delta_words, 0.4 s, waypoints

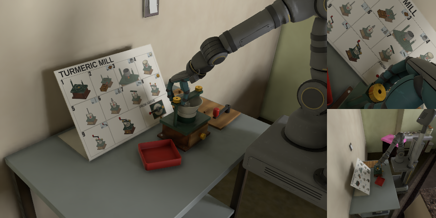R 69 464 866, 2 100 -1, -77 2 63, 32, tips 13 17 105, 18 62 105, 3 61 105. Base. Camera 640, 2 50 86, 100 -5 0

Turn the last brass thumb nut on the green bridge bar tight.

R left 2 up 2 away 2 ccw 38 tipleft 1 close 1t500500500i501500500m500500500 B500500500
